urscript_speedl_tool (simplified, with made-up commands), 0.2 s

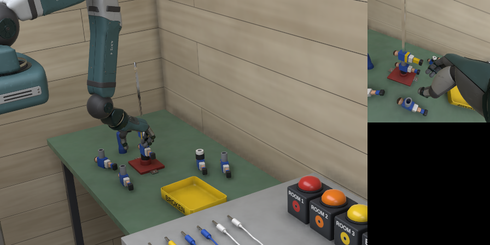R -213 761 1778, -14 91 38, 94 0 35, 43, tips 15 18 124, 22 76 125, 4 76 125. Base. Camera 1600, -3 37 93, 100 8 0

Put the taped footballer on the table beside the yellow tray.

speedl(in_tool([0.087, 0.213, -0.031, -0.04, 0.00, 0.07]), a=5)
rq_move(140)
set_thumb([0.000, 0.000, 0.000])
set_index([0.000, 0.000, 0.000])
set_middle([0.000, 0.000, 0.000])
set_base([0.000, 0.000, 0.00])
